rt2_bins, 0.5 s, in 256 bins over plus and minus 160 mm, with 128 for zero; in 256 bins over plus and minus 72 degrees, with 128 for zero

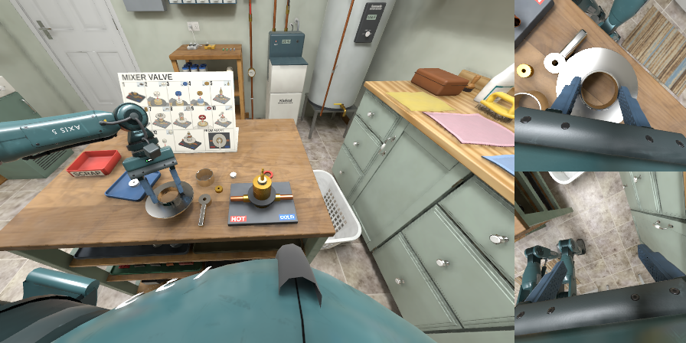R 311 -438 256, 0 0 -100, 0 -100 0, 110. L 360 313 76, -33 -28 -90, -66 76 1, 58. Base. Head 10 46. Camera 109 14 469, 69 12 -72, 17 -99 0

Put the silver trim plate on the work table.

0 128 128 128 128 128 128 0 125 139 92 128 128 128 143 128 128 128 128 128
